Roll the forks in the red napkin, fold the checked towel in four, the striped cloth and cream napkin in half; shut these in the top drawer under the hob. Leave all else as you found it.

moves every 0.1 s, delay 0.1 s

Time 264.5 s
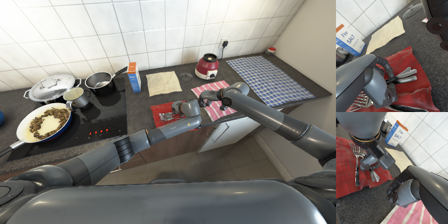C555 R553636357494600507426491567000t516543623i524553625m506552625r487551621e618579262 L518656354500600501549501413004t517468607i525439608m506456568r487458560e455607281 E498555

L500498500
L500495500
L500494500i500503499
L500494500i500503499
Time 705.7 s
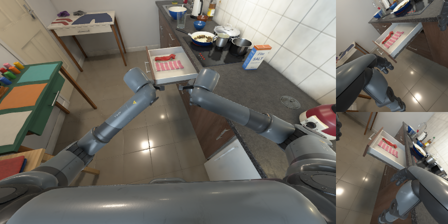C555 R532617358500600500502500600085t517496623i528597624m506597624r483597621e602587282 L477617356500600500498500400084t516504624i528403625m506402625r483403621e417607272 E498555

B505499434
L501500500 B505499430
R501500500 B506499427
B506499423
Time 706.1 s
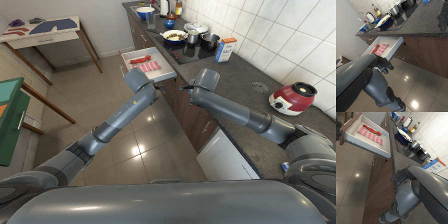C555 R532617358500600500502500600085t517496623i528597624m506597624r483597621e602587282 L477617356500600500498500400084t516504624i528403625m506402625r483403621e416607272 E498555

B506499421
B506499419
B507499417
L500500500500501500500 B507499416
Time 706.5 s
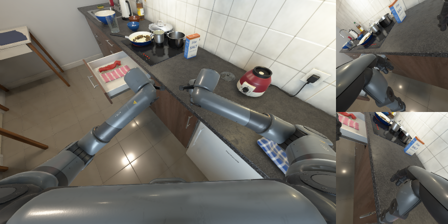C555 R532617358500600500502500600085t517496623i528597624m506597624r483597621e601587282 L477617356500600500498500400084t516504624i528403625m506402625r483403621e416607271 E498555

B506499416
B506499416
L500499499 B506499416
B506499416
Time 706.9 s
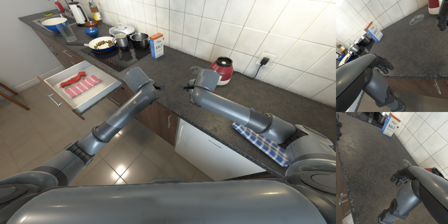C555 R532617358500600500502500600085t517496623i528597624m506597624r483597621e601587282 L477617356500600500497500400084t516504624i528403625m506402625r483403621e416607271 E498555

B506499418
B506499420
B506499423
B506499425
